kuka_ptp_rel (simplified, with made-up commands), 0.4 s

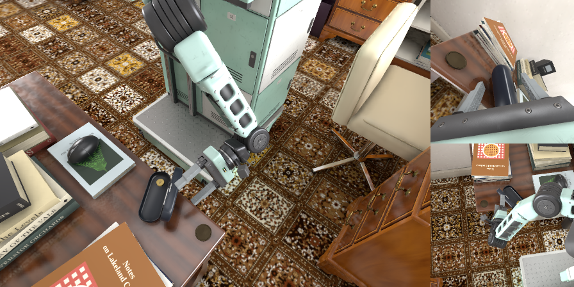R joints -61 96 29 65 66 -94 81, 542 381 78, 95 -17 -28, 20 -37 91, 78. Torso joints 558. Camera 718 592 674, -46 -35 -81, -64 76 3

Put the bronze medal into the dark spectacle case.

PTP_REL {A1 4.93, A2 -4.51, A3 4.28, A4 6.04, A5 -2.37, A6 6.77, A7 10.31}
GRIP(58.5)
